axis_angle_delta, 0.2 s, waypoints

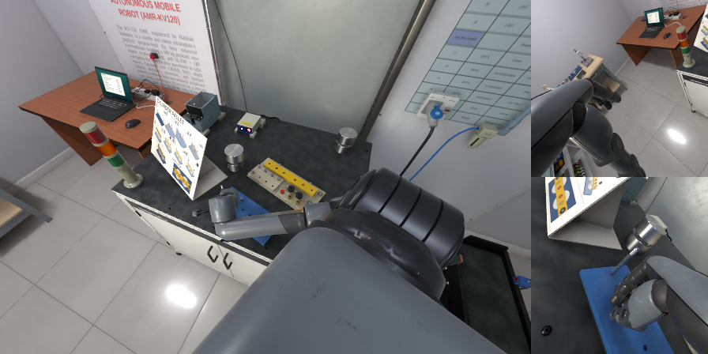R 489 -255 52, 3 -1 -100, 70 -71 3, 4, tips 16 36 124, 24 54 125, 6 58 124, -13 42 57. L 429 392 634, 0 0 -100, -100 0 0, 96, tips 17 13 122, 29 -106 123, 6 -107 125, -18 -107 121. Base. Head -47 51. Camera 102 -56 755, 43 -46 -78, -73 -68 0

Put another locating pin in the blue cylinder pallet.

right position: 0.0 0.0 -0.5; gripper: 0.0; thumb: 0.1 1.3 -0.4; index: -0.1 -0.7 -0.3; middle: 0.0 -0.6 -0.3; ring: 0.0 0.0 0.0
left position: 0.0 0.0 0.0
base: 0.0 0.0 0.0
head: 0.0 -0.1
